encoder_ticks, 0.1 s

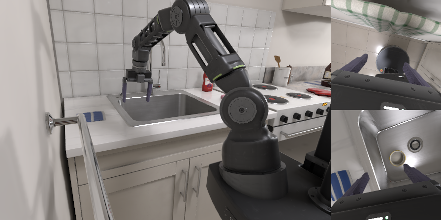R joints 52 18 -34 76 12 60 7, 168 -760 968, 6 -14 -99, -100 6 -7, 108. L joints 22 -19 33 126 -10 74 12, 326 197 1068, 0 0 -100, 0 -100 0, 110. Torso joints 541. Camera 461 147 1246, -42 -84 -33, -90 44 4
2645,2254,1660,2917,2180,2733,2130,108,2302,1829,2420,3477,1935,2891,2180,110,541

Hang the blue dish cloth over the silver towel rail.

2588,2256,1644,2907,2156,2755,2288,108,2303,1829,2420,3477,1935,2892,2180,110,541
